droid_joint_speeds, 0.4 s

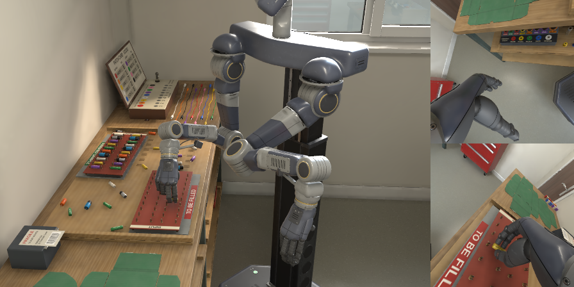R joints 11 2 -11 108 27 -84 -43, 414 -121 66, -1 0 -100, 69 72 -1, 7, tips 15 34 124, 24 57 125, 6 56 125, -10 42 59, -22 41 54. L joints -20 55 84 109 -46 -104 -79, 342 380 134, -42 0 -91, -91 0 42, 96, tips 15 12 123, 21 -106 124, 4 -106 125, -13 -107 122, -28 -104 102. Torso joints 682. Base. Camera 1194 1031 965, -58 -68 -44, -76 65 -1

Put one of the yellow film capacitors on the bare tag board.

[0.00, -0.04, 0.00, -0.08, 0.01, 0.10, -0.08, 1.00, 0.000, 0.000, 0.000, 0.000, 0.000, 0.000, 0.000, 0.000, 0.000, 0.000, 0.000, 0.000, 0.000, 0.000, 0.000, 0.00, 0.00, 0.00, 0.00, 0.00, 0.00, 0.00, 0.00, 0.000, 0.000, 0.000, 0.000, 0.000, 0.000, 0.000, 0.000, 0.000, 0.000, 0.000, 0.000, 0.000, 0.000, 0.000, 0.000, 0.000, 0.000, 0.000]
